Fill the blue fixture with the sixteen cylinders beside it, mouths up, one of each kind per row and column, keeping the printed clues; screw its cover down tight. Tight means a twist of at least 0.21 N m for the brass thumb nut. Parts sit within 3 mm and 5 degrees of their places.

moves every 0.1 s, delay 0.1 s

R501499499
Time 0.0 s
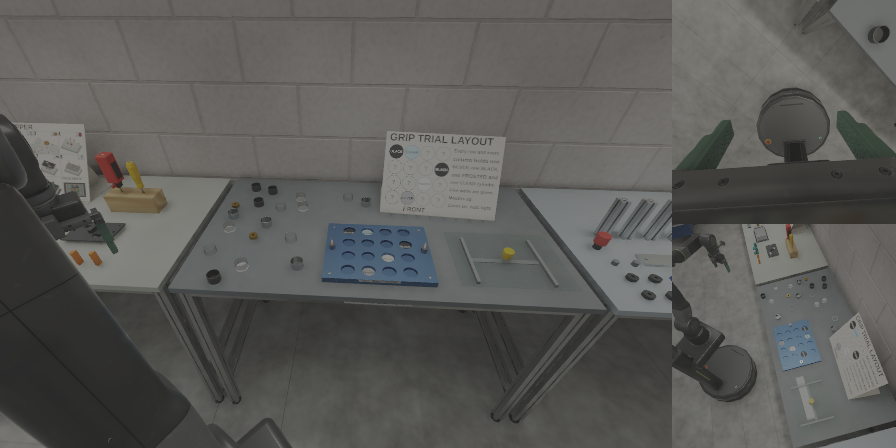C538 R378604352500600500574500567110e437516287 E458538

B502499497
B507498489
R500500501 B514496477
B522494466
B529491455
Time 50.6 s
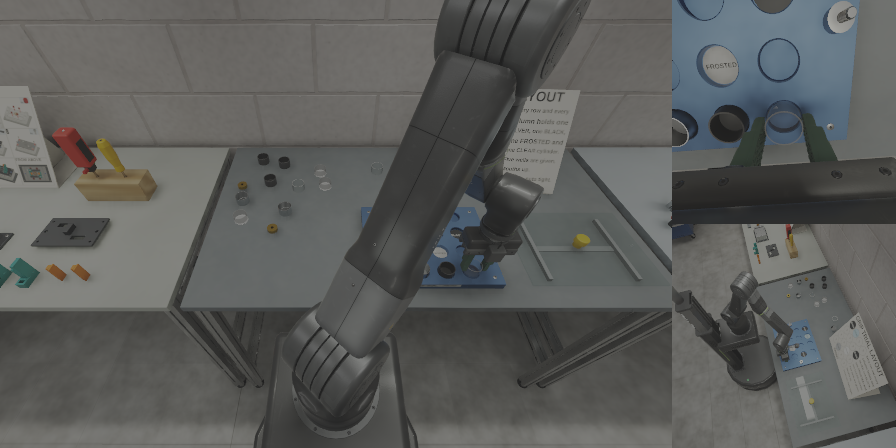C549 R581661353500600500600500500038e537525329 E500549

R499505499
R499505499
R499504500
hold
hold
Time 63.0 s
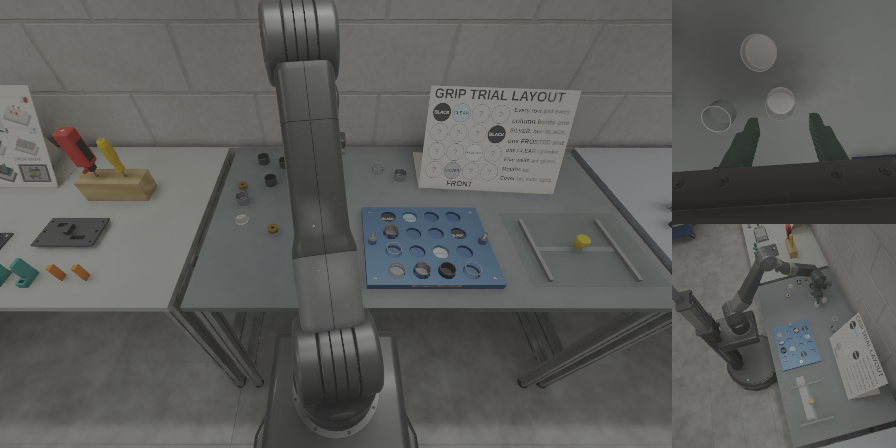C549 R490656436500600500600500500052e485540363 E500549

R501499499
hold
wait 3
R501499499
hold
hold
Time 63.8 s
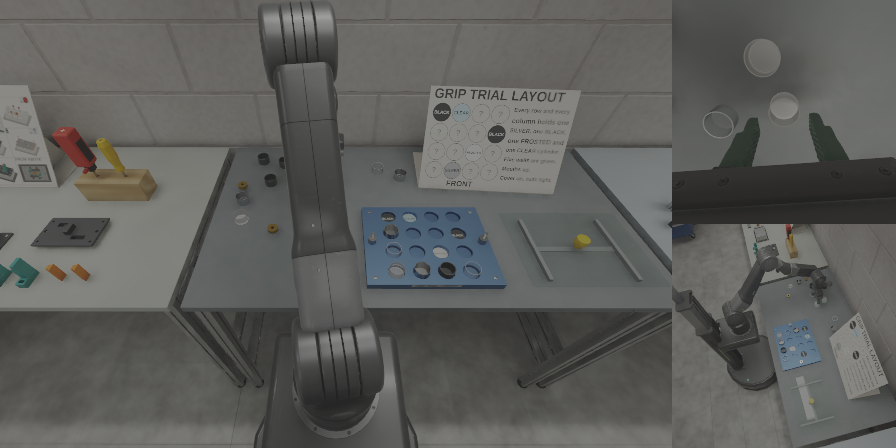C549 R490656437500600500600500500052e485540363 E500549

hold
R500509499
R500519499
R500523499
R501520499
R501512499
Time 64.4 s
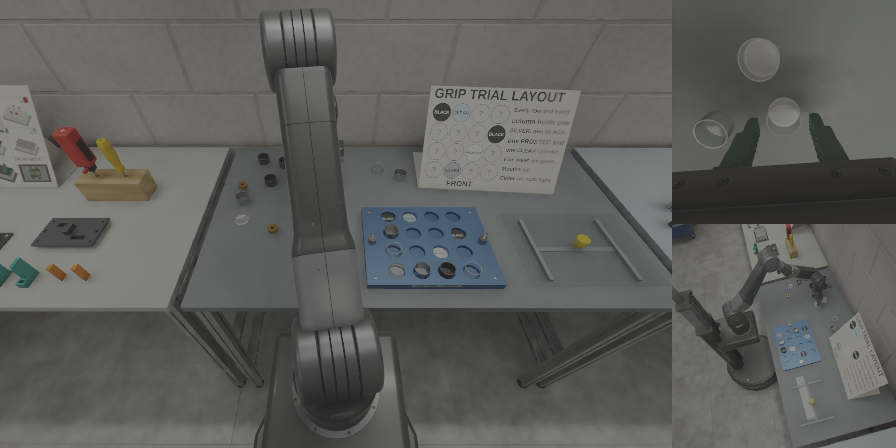C549 R490664436500600500600500500052e485544367 E500549

hold
R500499499
hold
R500499499500500500482
hold
hold
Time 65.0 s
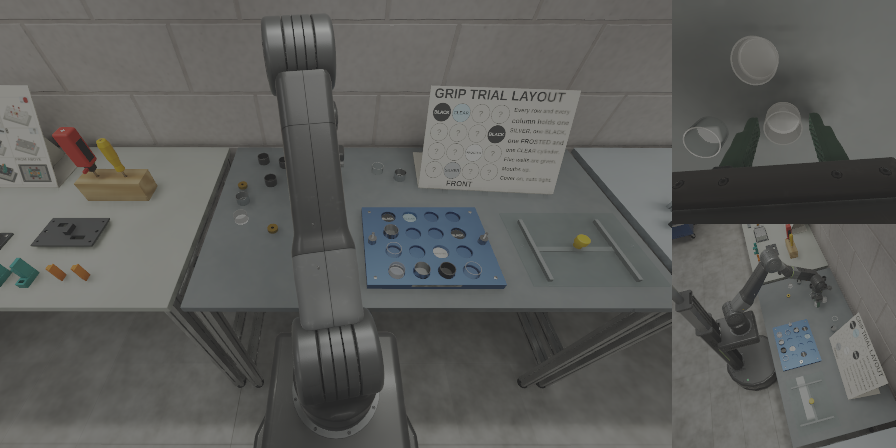C549 R490666436500600500600500500052e485545368 E500549

hold
hold
hold
R501497499
R502485498
R506473494
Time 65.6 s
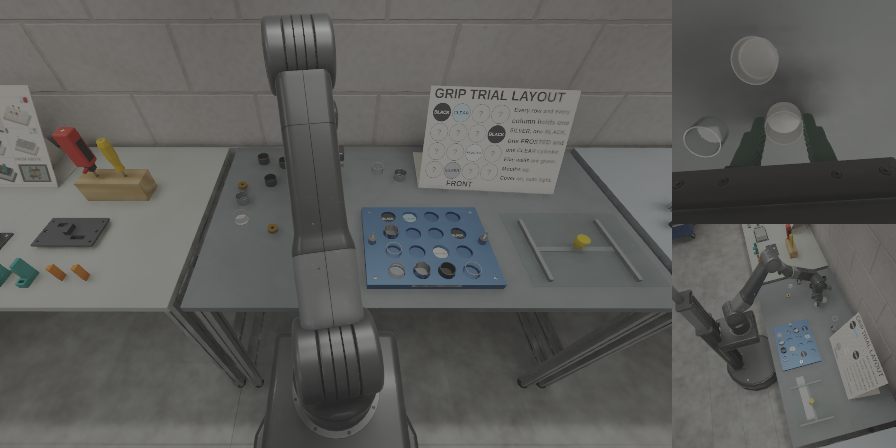C549 R491662436500600500600500500038e485544366 E500549

R518471484
R529476474
R535484469
R538492467
R539497466
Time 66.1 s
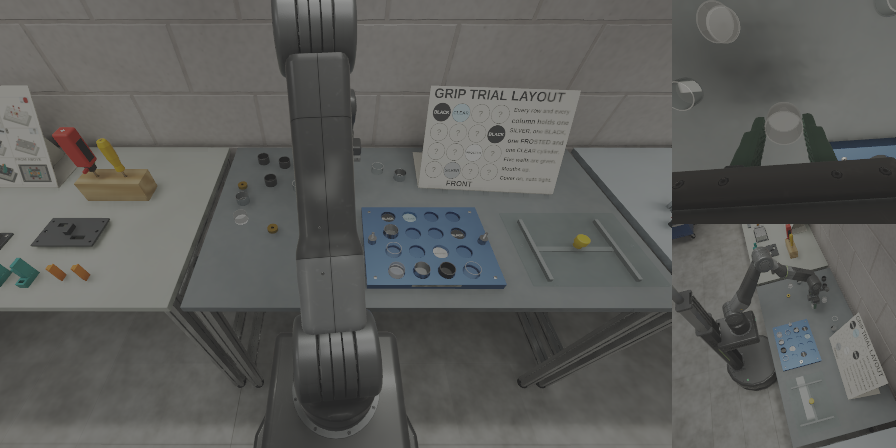C549 R505653423499600500600501500038e493532355 E500549

R539499466500500499500
R538499466
R538499466
R538499466
R539500466
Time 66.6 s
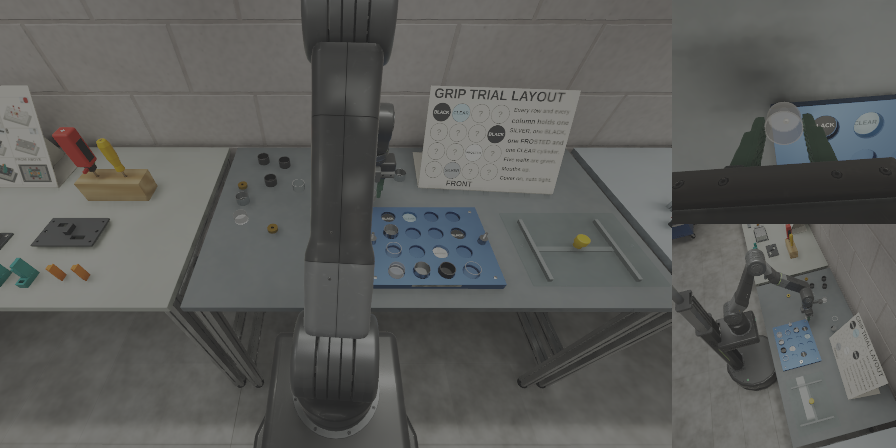C549 R526653405500600501600500500038e504526346 E500549

R538500466
R538500466
R538503467
R536506468
R527512476
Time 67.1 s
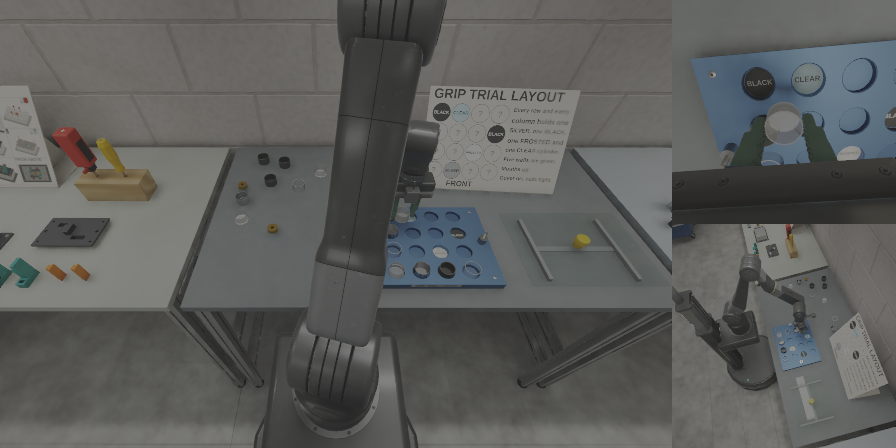C549 R547654388500600501600500500038e514523340 E500549

R516516484
R507512493
hold
hold
hold
hold
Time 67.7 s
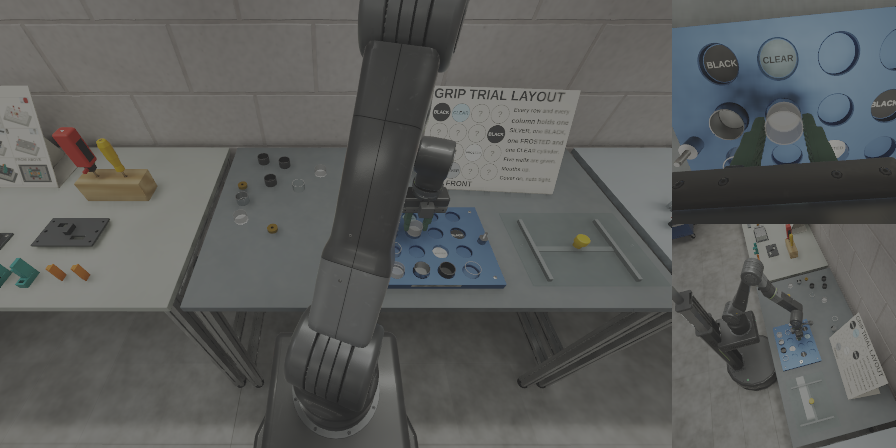C549 R551659384500600500600500500038e518525342 E500549

hold
R498499500
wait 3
R500501499
R500503499
R499505499
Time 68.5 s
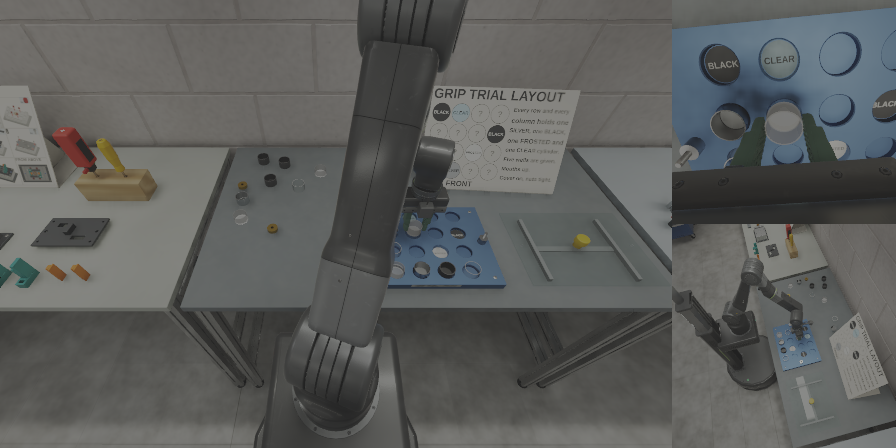C549 R551660384500600500600500500038e518525342 E500549

R499505499
R499505499
R500505499
R500505499
R499504499
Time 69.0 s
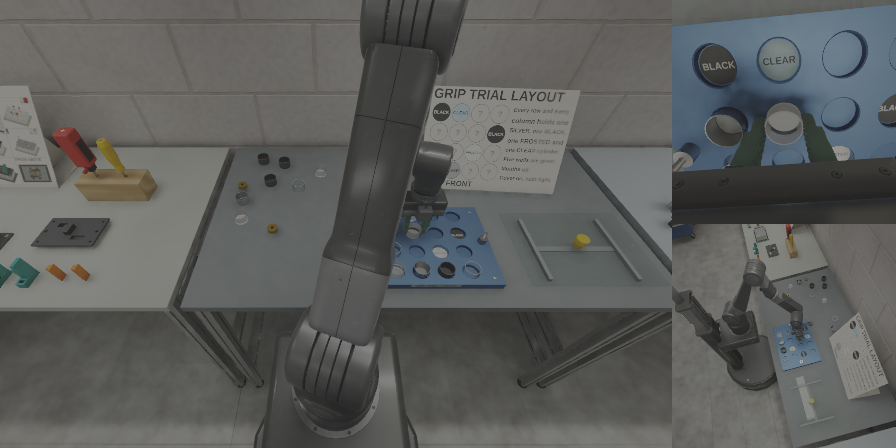C549 R551663384500600500600500500038e519527344 E500549

R499502499
R499499499
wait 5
R500499499500500500514
hold
hold
hold
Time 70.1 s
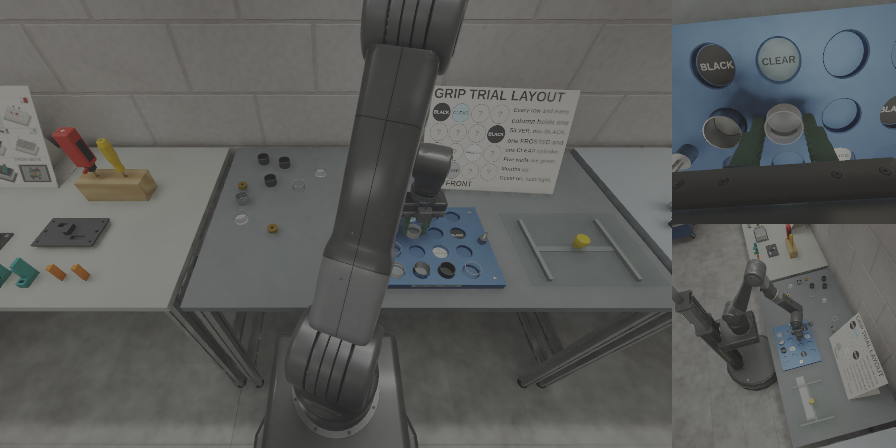C549 R551663384500600500600500500052e519527345 E500549

hold
R499493500500501500500
R499485500501503500500
R500484504502508499500
R500487511502514498500
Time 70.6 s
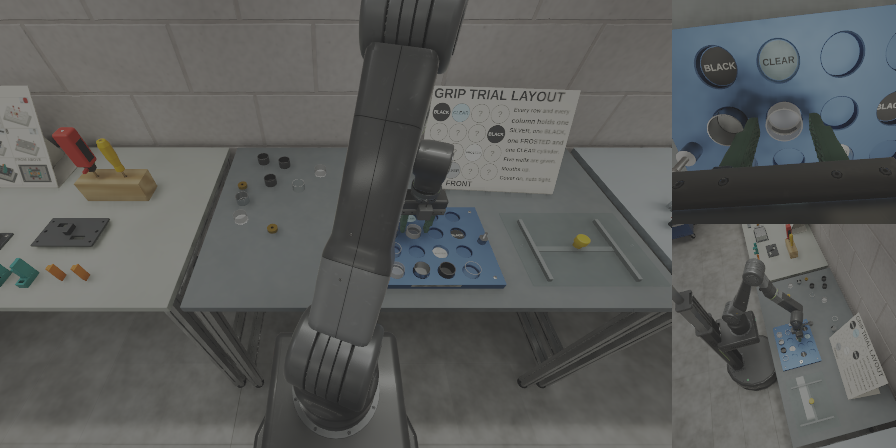C549 R551660384500600501600500496052e517525341 E500549

R499491521503517498500
R499492529503517498500
R500493538503516498500
R500494546503516498500
R499496545503516499500
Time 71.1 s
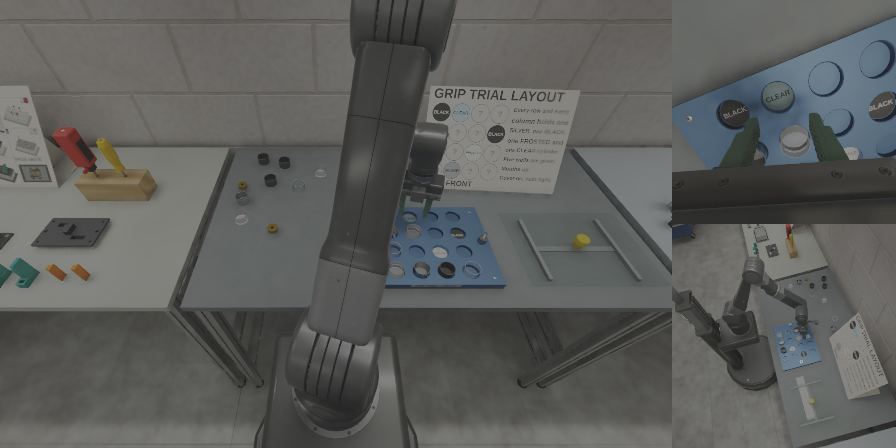C549 R551655402506600505593497463052e515527347 E500549

R499497540504516499500
R500497537504517498500
R500496537503517498500
R499497539503516498500
R499497542503515498500
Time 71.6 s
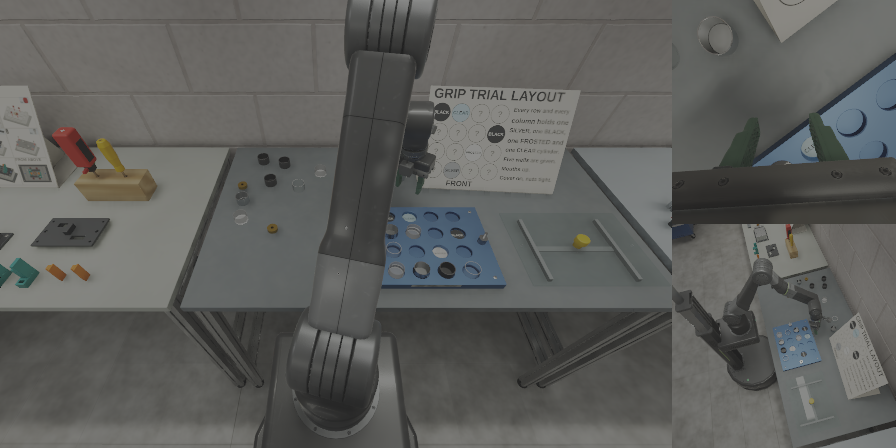C549 R551654424511599508577497436052e513535357 E500549

R499497544504515498500
R500498544504516498500
R500499536503516498500
R500501527503516498500
R500503516504514498500
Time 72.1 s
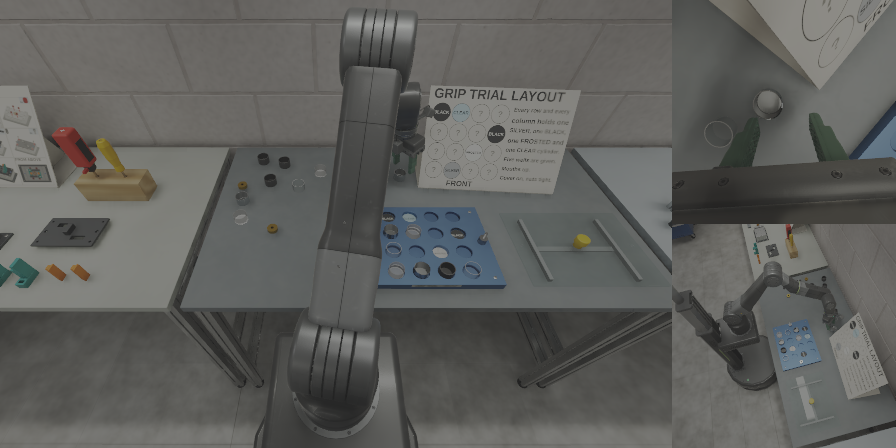C549 R551653444516598509557498418052e512545368 E500549

R500506508503511499500
R500505502502506499500
hold
R499499499500500500500
R499499499
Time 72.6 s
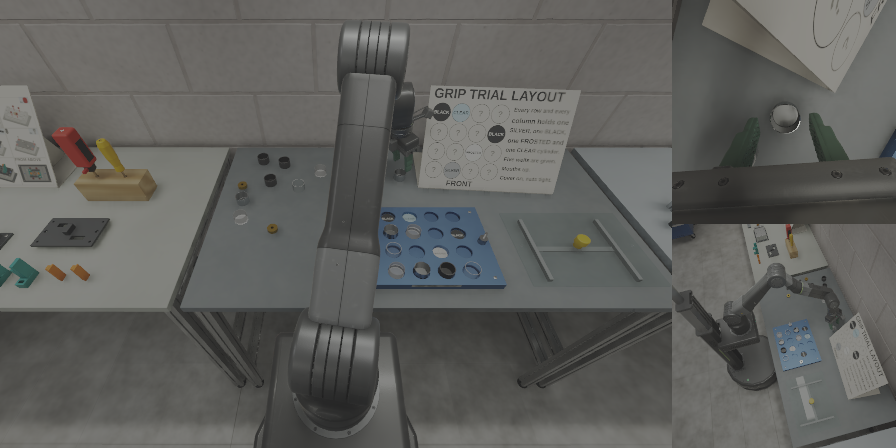C549 R551655447519598510545500411052e511547370 E500549

hold
R500500499
R500507499
R499517499
R499522498
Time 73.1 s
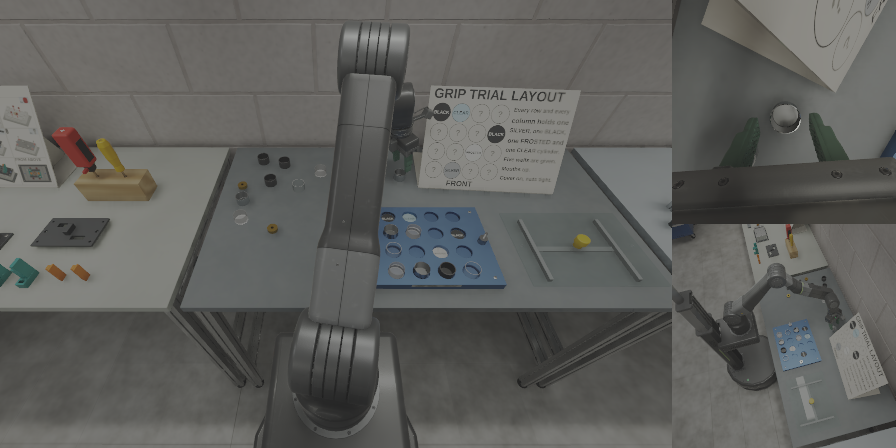C549 R551659447519598510545500411052e512549371 E500549

R499521498
R499514498
hold
hold
hold
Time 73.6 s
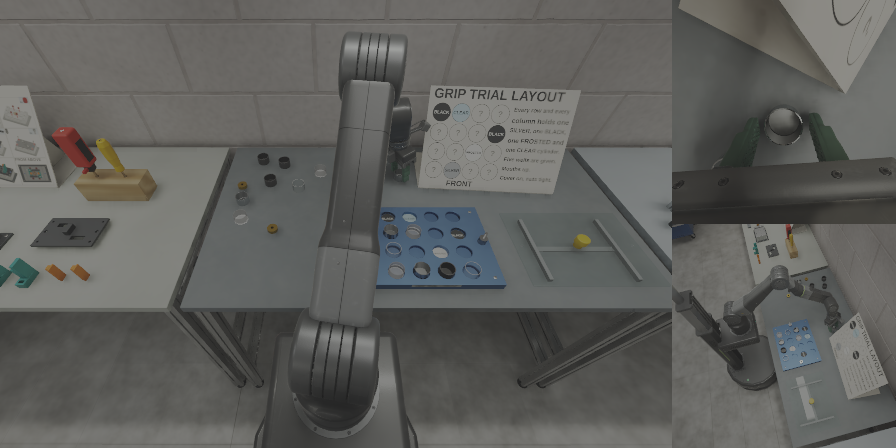C549 R551666447519598510545500411052e512552373 E500549

R500499500501500500482
hold
hold
hold
hold
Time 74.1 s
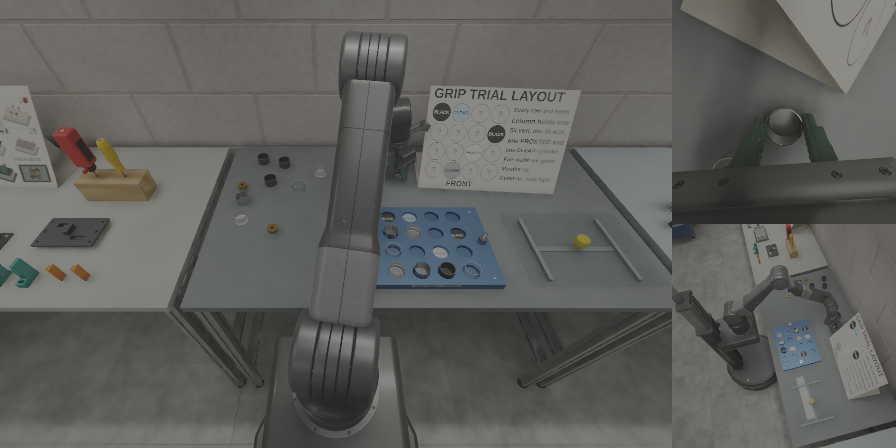C549 R551666447519598510545501411038e512552373 E500549

hold
R499498499
R500488497500497499500
R502474493500492499500
R506469480500487500500
R511474465499484500500
R515483454499485500500
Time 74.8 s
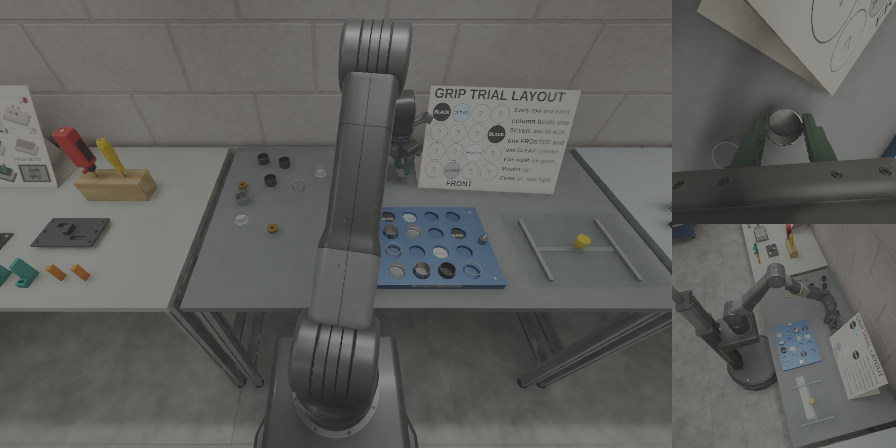C549 R553656441518597513557500418038e513541364 E500549

R516491449500486500500
R516497447500487500500
R517499447500488500500
R517502447499488500500
R516506449499487500500
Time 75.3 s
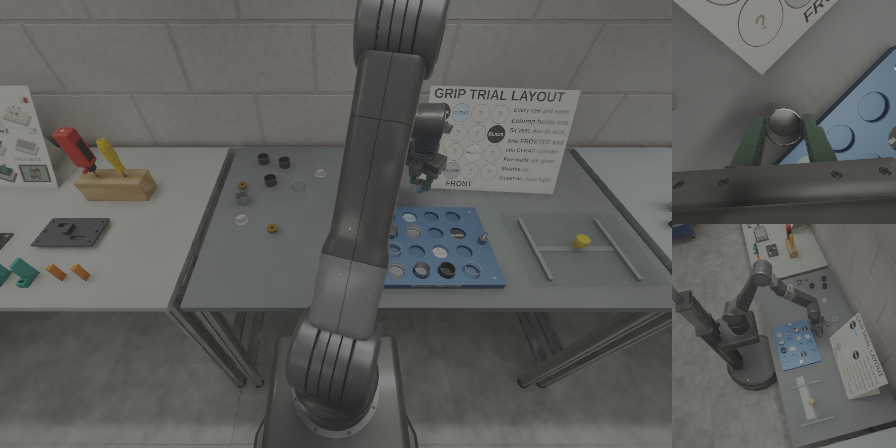C549 R563653411514598517578500437038e519529348 E500549

R511511461500487500500
R506515476500488500500
R503512489499492500500
hold
R499500499
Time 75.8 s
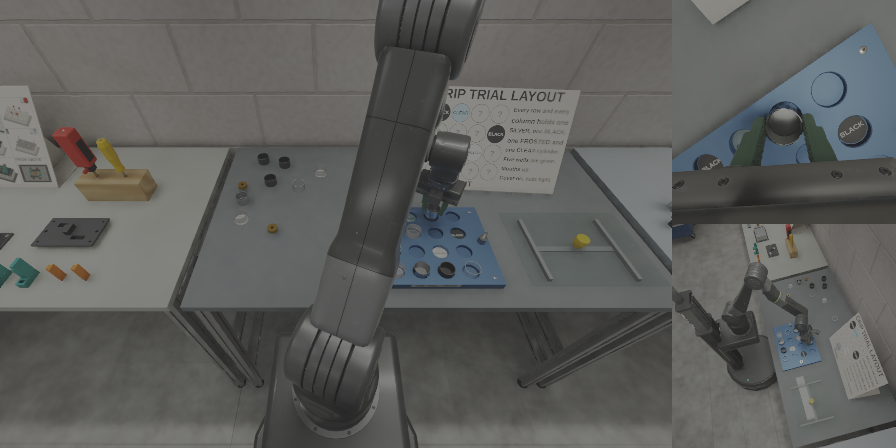C549 R566659399510598519588500452038e523528345 E500549

hold
hold
hold
R499500499
R499502499
R500504500
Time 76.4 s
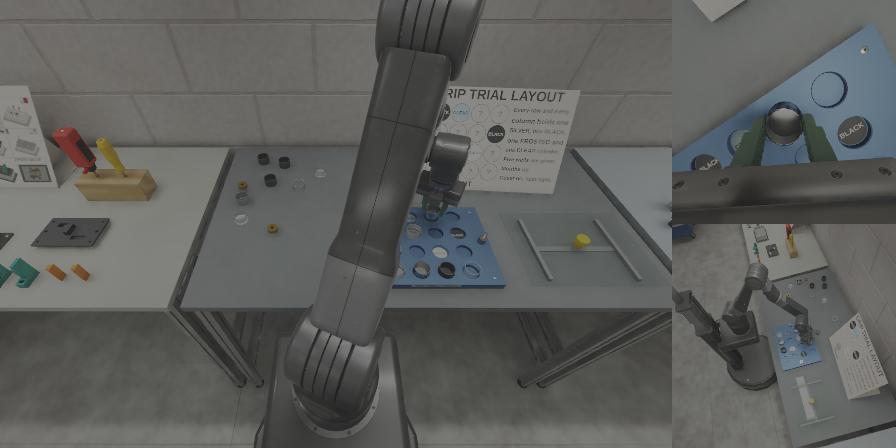C549 R566659399510598519587500452038e523529345 E500549

R500505500
R499505499
R499505499501500499500
R499505499
R499504499
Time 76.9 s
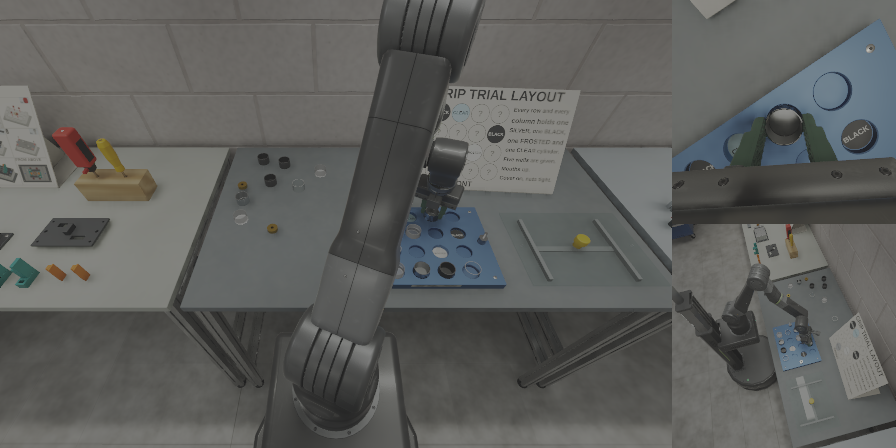C549 R566663400511597519587500452038e524530348 E500549

hold
hold
R499500499500500500514
hold
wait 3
R500499499
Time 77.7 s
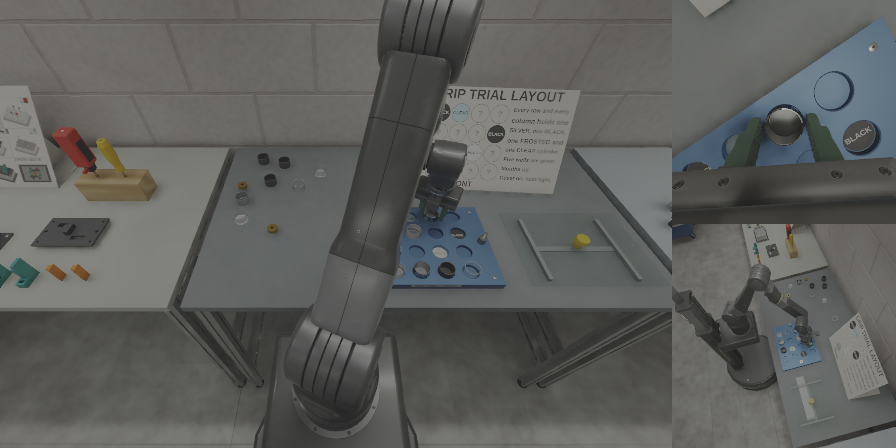C549 R566663400511597519587500452052e524531348 E500549

R499495499500499500500
R498485501499497500500
R495477507498495501500
R487477520496491501500
R479483533495489501500
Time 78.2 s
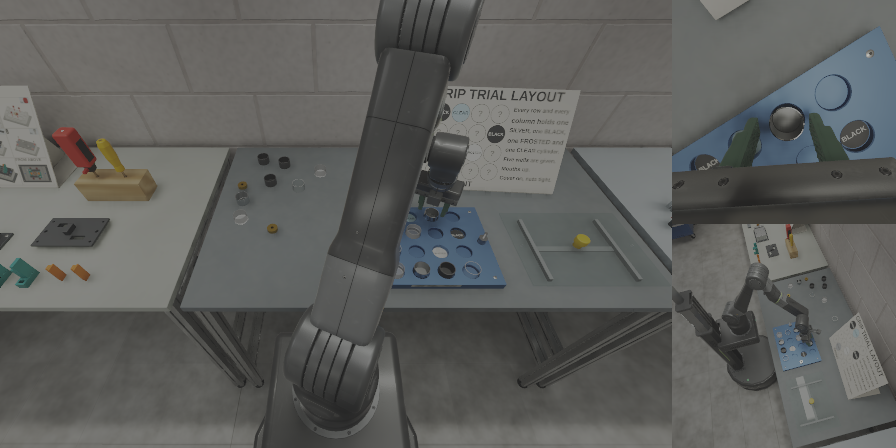C549 R565657402509598518590500457052e521528346 E500549

R475491540496491501500
R475495541497492501500
R475497541496492501500
R475498541496491501500
R475499541497491501500
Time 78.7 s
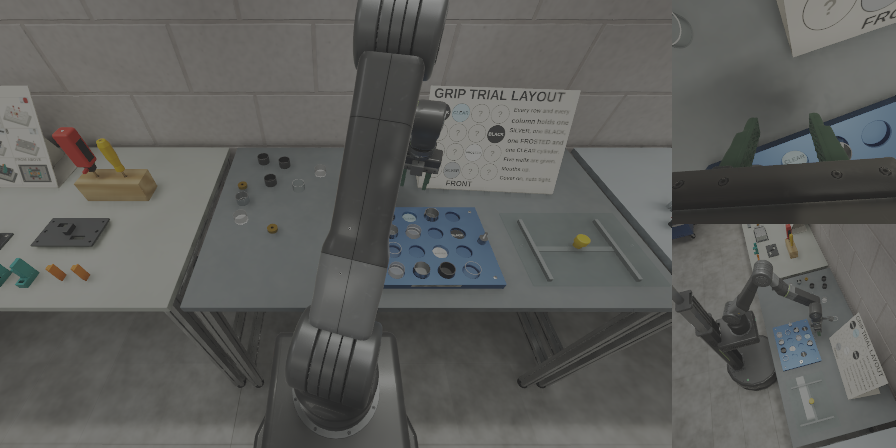C549 R552653424505599510596498473052e515535357 E500549

R475499541497491501500
R475499541497492501500
R475500541497493501500
R475501540497492501500
R478503535497492501500
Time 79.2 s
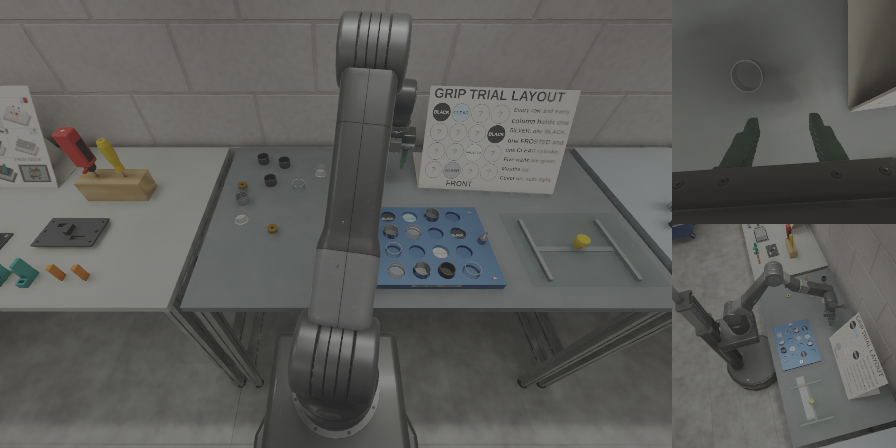C549 R539653447502600504599499489052e509548371 E500549

R486506523497492501500
R492508512498493501500
R497505504
hold
hold
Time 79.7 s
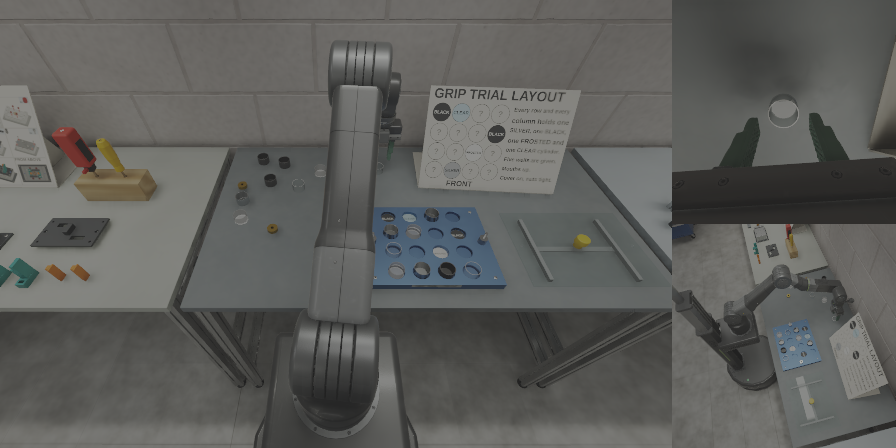C549 R533656456500600500600500500052e508556376 E500549

R500499499500500500500
hold
hold
R500509498
R500519498
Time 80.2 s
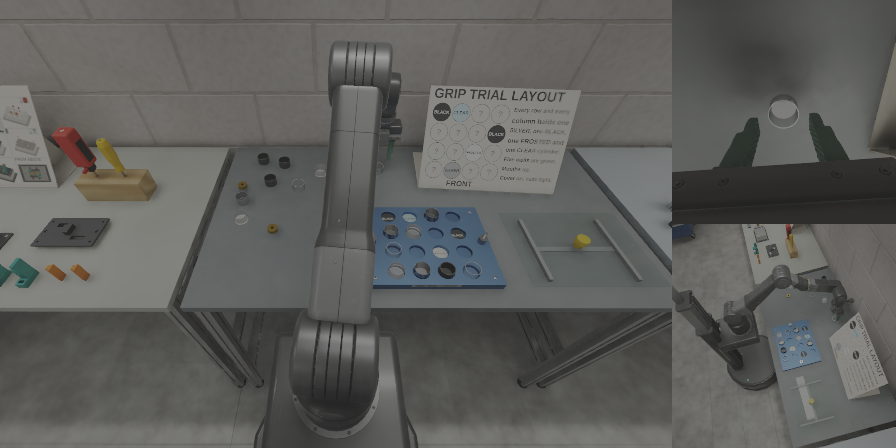C549 R533656456500600500600500500052e508557377 E500549

R499523498
R499520498
R499511498
hold
R500499499
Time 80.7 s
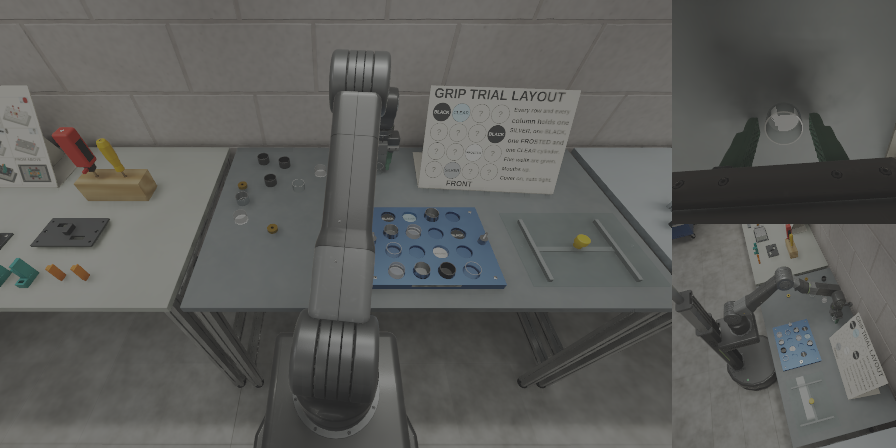C549 R533666455500600500600500500052e508560379 E500549

hold
R500500499500500500482
hold
R499499499
hold
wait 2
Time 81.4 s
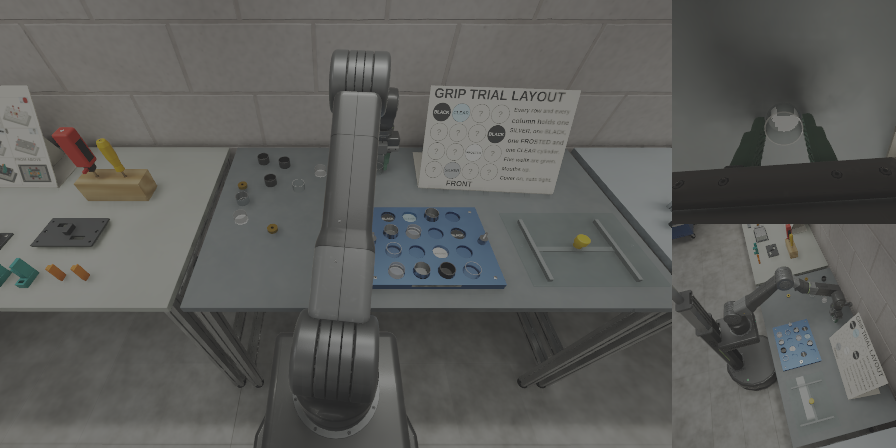C549 R533666455500600500600500500038e508560379 E500549

R500496499
R501484497500500500496
R503471493
R508466481
R514470468
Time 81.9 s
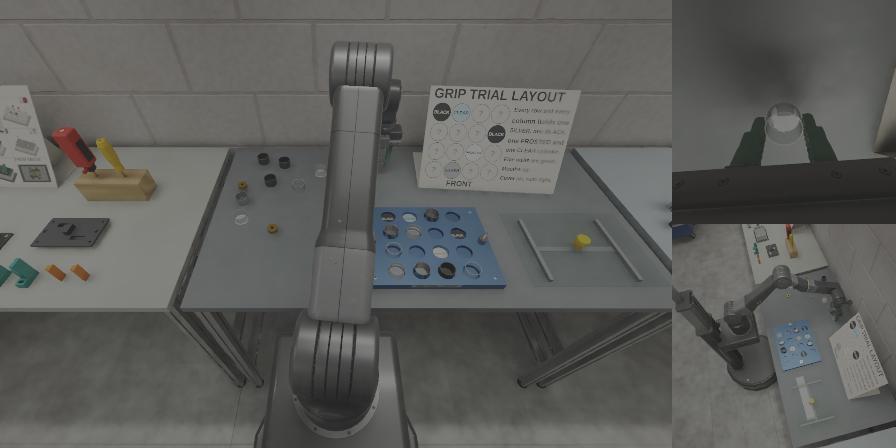C549 R535656451500600500600500500038e508553374 E500549

R519479459
R520489455
R521495453
R521498453
R521499453
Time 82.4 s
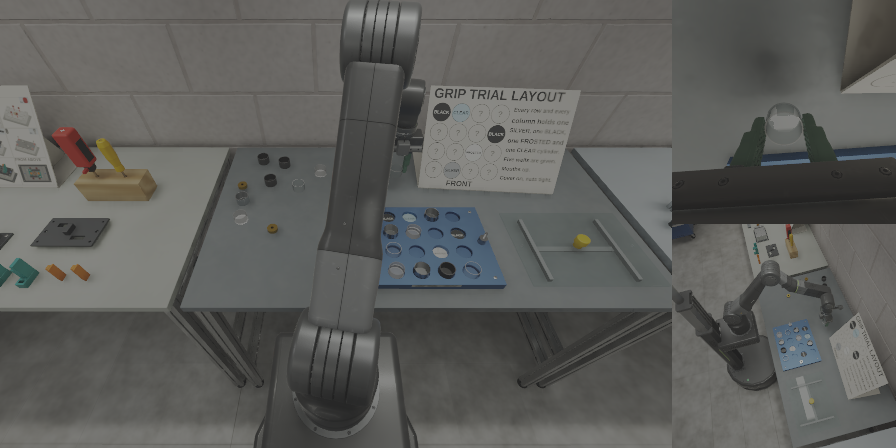C549 R547650426500600500600500500038e514537360 E500549

R521499453
R521499452
R521499452
R521500453
R521501453
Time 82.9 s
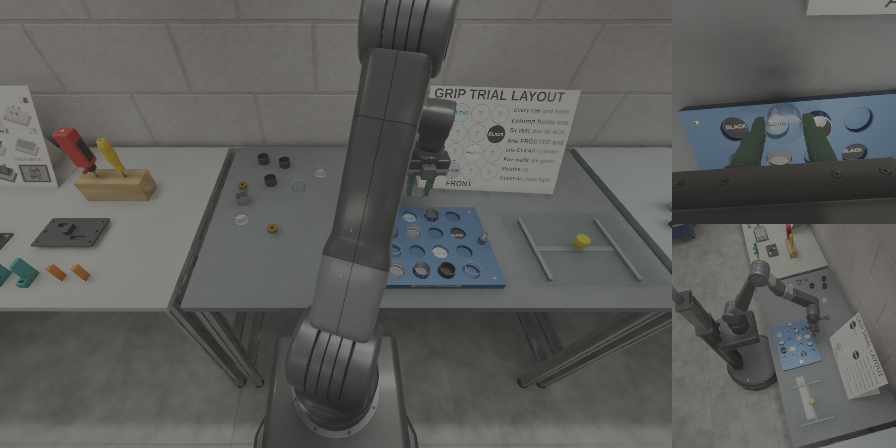C549 R557650403500600500600500500038e519528347 E500549

R521506453
R520511457
R514518469
R507520482
R502514492
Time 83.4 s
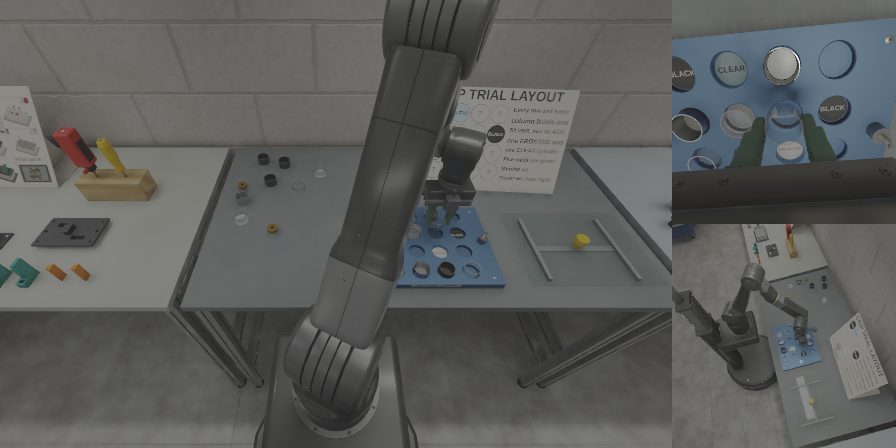C549 R566658384500600500600500500038e525527342 E500549

hold
hold
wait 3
R499502499
R499504499
R499505499
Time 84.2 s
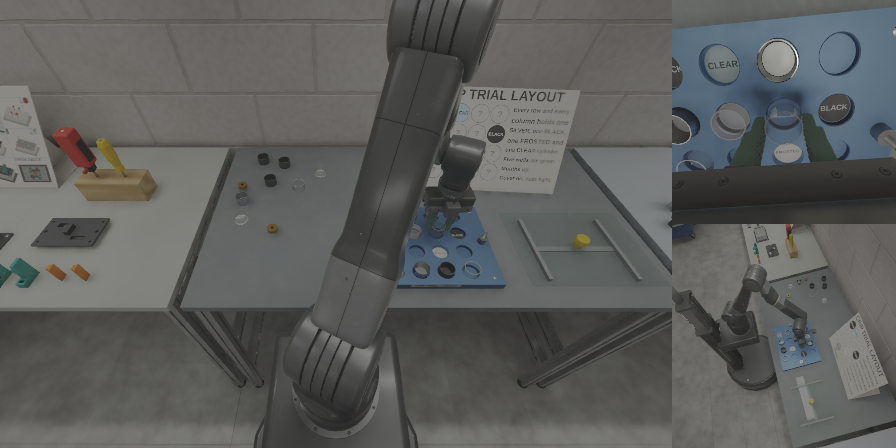C549 R566660384500600500600500500038e526528343 E500549

R499505499
R499505499
R499505499
R499504499
R499502499
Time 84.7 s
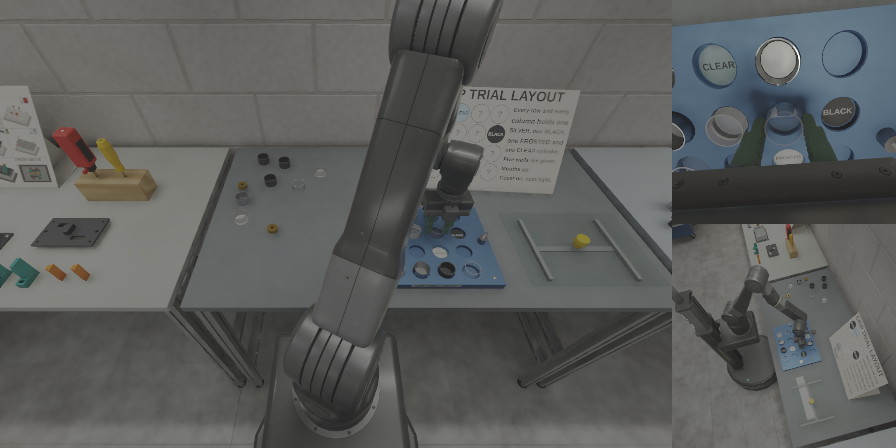C549 R566663384500600500600500500038e527530345 E500549

hold
hold
R500499499500500500514
hold
hold
hold
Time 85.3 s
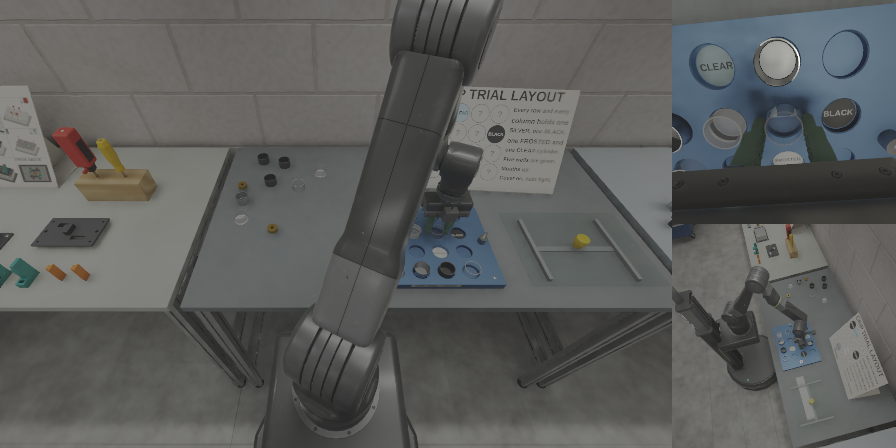C549 R566663384500600500600500500038e527530345 E500549

hold
hold
R499497500
R497484501
R494470503
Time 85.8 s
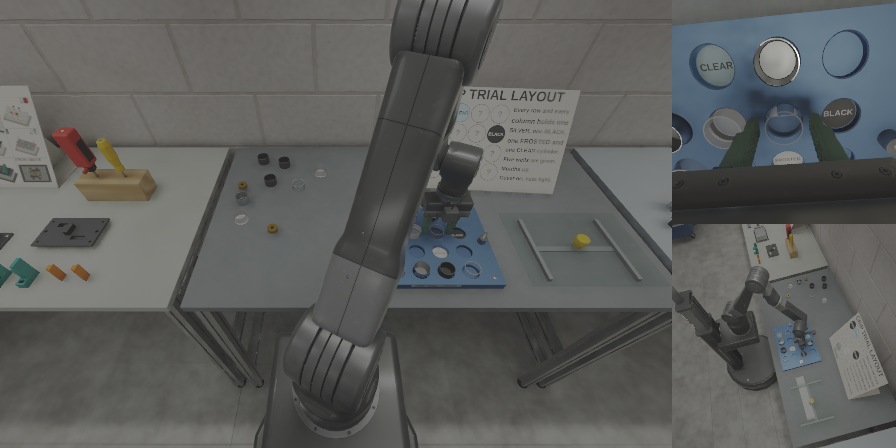C549 R566662384500600500600500500052e526528344 E500549

R483466512
R471471523
R463482531
R460491533
R460496534
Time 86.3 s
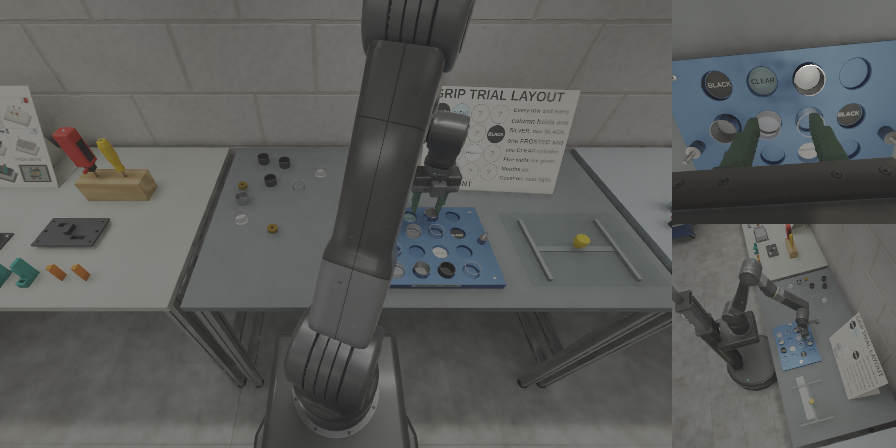C549 R553649395501600500600499499052e515524342 E500549

R459498533
R459500533
R459500534
R459499534
R459499534
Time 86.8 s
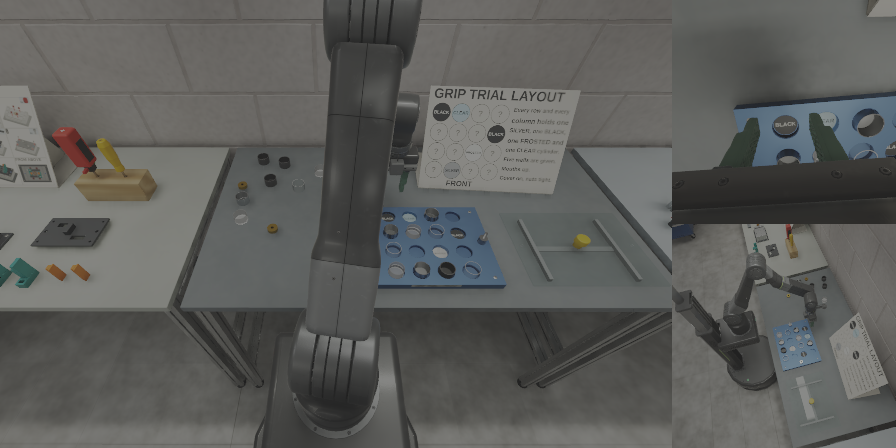C549 R531648414501600499600499500052e505529350 E500549

R459499533
R459499533
R459499533
R460500534
R460500534
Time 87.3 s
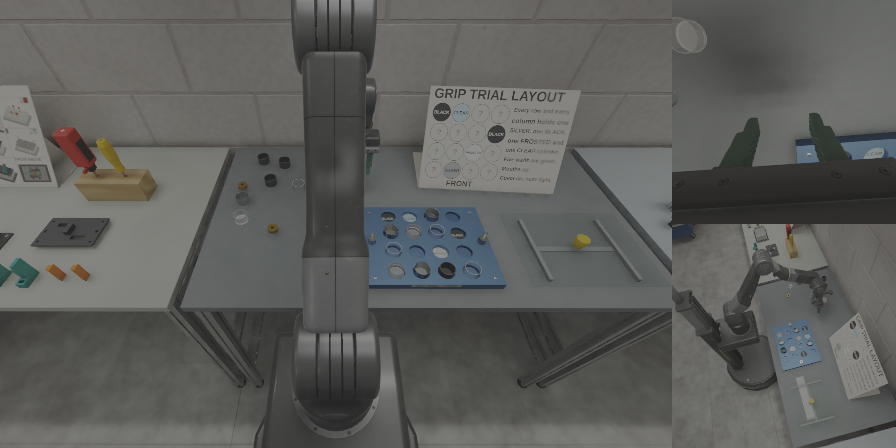C549 R509648432501600499600499499052e494536360 E500549

R459501533
R459504533
R462508531
R472515523
R484519514
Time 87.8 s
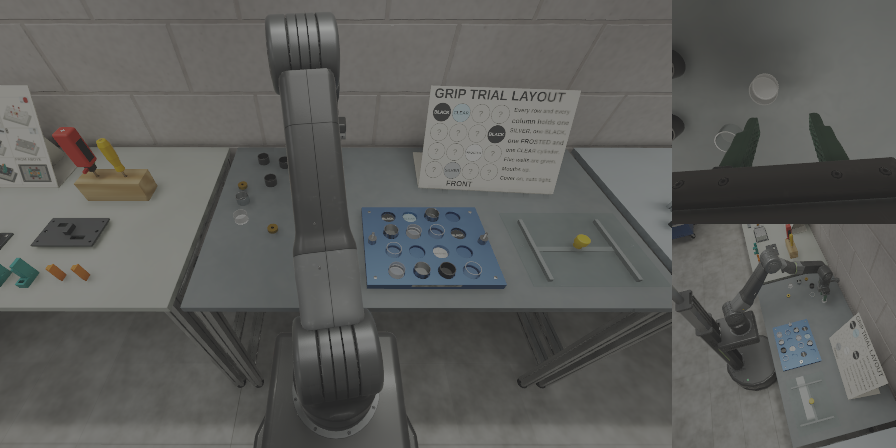C549 R488651450501600499600499500052e484548370 E500549

R494513506
R499504501
R500499498
hold
hold
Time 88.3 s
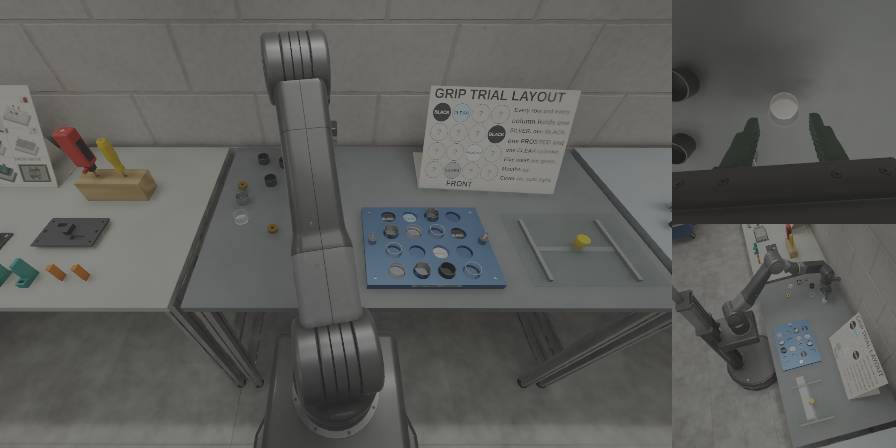C549 R485656453500600500600500500052e483551372 E500549

hold
R501499499
hold
R501499499
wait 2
R501509499
R500519499
R500524500
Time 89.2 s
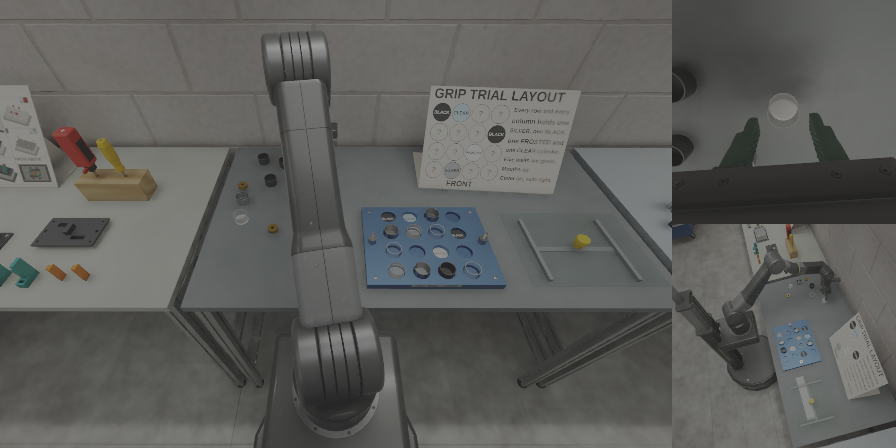C549 R486660453500600500600500500052e483553374 E500549

R500521499
R501511499
R500503499
hold
hold
R501499499501500500482
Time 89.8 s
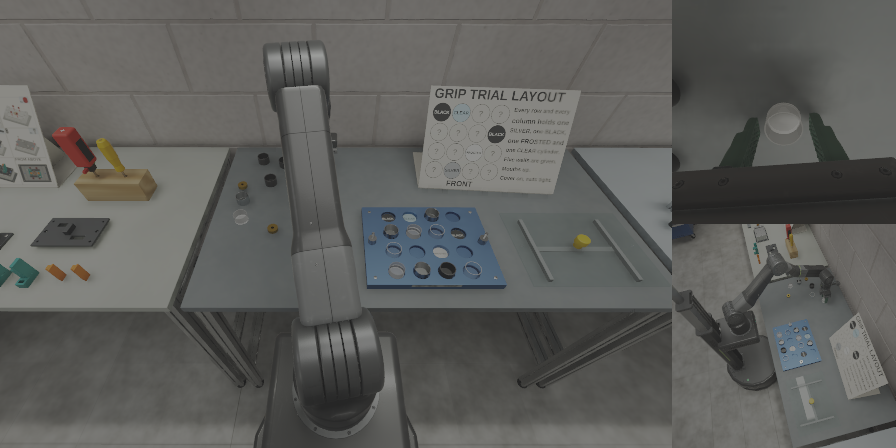C549 R485666453500600500600500500052e482556376 E500549

hold
hold
hold
hold
hold
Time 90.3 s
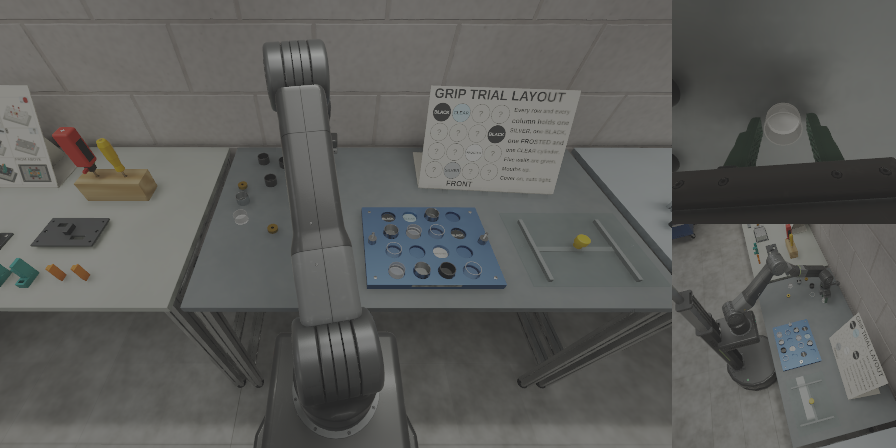C549 R486666453500600501600500500038e482555375 E500549

R501497499
R503484497
R509471494
R523469487
R537476479
